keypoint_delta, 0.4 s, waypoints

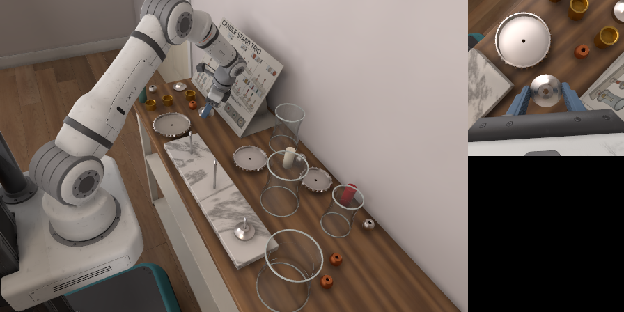R -54 790 1040, -38 92 9, 20 -1 98, 56. Base. Camera 865, 4 70 71, 100 -6 0

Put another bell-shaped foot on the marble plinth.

R537426360499500502497500494
